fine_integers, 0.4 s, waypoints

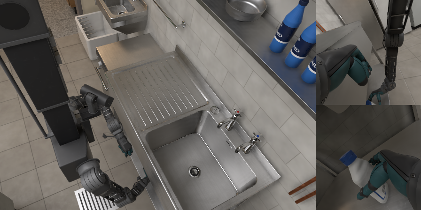R 487 -106 324, 40 85 -35, 91 -42 1, 96, tips 15 -13 123, 21 106 124, 4 107 126, -13 107 122. L 284 -96 735, 1 -30 -95, -25 92 -29, 0, tips 21 -44 80, 17 -48 125, 6 -44 75, -10 -40 66. Camera 51 -757 2288, 32 49 -81, 89 -46 7
48704,-10564,32357,-18313,-11734,-12771,9600,1542,-1286,12257,2104,10558,12426,399,10650,12555,-1299,10667,12176,28416,-9637,73541,3967,-30518,4712,0,2124,-4375,8034,1712,-4820,12463,590,-4372,7455,-1032,-4037,6641

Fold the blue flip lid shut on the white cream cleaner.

43401,-18866,33785,-18314,-11734,-12770,9600,1530,-1322,12334,2098,10603,12413,409,10709,12532,-1290,10625,12190,28429,-9639,73553,3987,-30528,4702,0,2123,-4385,8017,1694,-4817,12496,584,-4346,7477,-1034,-4037,6631
